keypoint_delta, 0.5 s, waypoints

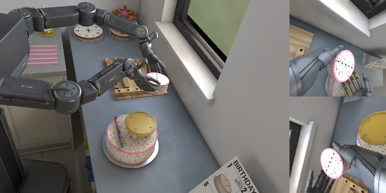R 125 746 973, 48 28 83, 39 78 -49, 16, tips 58 74 72, 26 99 98, 5 105 104, -16 100 99, -36 84 85. L 136 746 1033, 5 27 -96, -57 -78 -25, 16, tips 58 -74 73, 26 -99 98, 4 -106 103, -17 -99 99, -37 -85 85. Base. Camera 1909, 8 67 74, 99 -12 0

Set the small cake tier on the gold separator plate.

R500500502504507493492484509i500500501m500487505r500500500l500500500 L500499496506509502490486495t500500500i500501500m501512505r500499500l500500500 B492484484
